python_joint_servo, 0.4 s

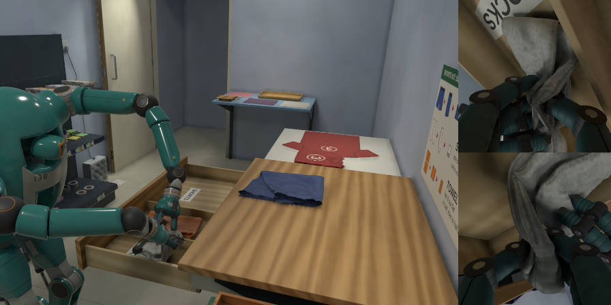R joints 70 35 -55 62 104 -52 -128, 604 -15 814, 13 73 -68, -87 41 28, 0, tips 0 -7 146, 12 4 147, -12 6 147. L joints 105 34 -132 71 27 30 23, 557 6 792, 7 -70 -71, 59 60 -54, 0, tips 0 8 146, 12 -4 147, -12 -4 147. Torso joints 459. Base. Camera 1058 -954 1476, -26 91 -33, 96 29 3
right.servo_j([1.214, 0.606, -0.954, 1.076, 1.820, -0.906, -2.231])
right.gripper.move(0.000)
right.move_thumb(0.000, -0.007, 0.146)
right.move_index(0.012, 0.004, 0.147)
right.move_middle(-0.012, 0.006, 0.147)
left.servo_j([1.836, 0.587, -2.306, 1.237, 0.475, 0.521, 0.406])
left.gripper.move(0.000)
left.move_thumb(0.000, 0.008, 0.146)
left.move_index(0.012, -0.004, 0.147)
left.move_middle(-0.012, -0.004, 0.147)
torso.move(0.459)
base.move(0.000, 0.000, 0.000)

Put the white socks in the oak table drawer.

right.servo_j([1.212, 0.603, -0.954, 1.069, 1.822, -0.907, -2.236])
right.move_thumb(0.000, 0.020, 0.130)
right.move_index(0.012, -0.019, 0.135)
right.move_middle(-0.012, -0.016, 0.136)
left.servo_j([1.845, 0.568, -2.325, 1.218, 0.464, 0.527, 0.548])
left.move_thumb(0.000, -0.019, 0.130)
left.move_index(0.012, 0.018, 0.135)
left.move_middle(-0.012, 0.018, 0.135)
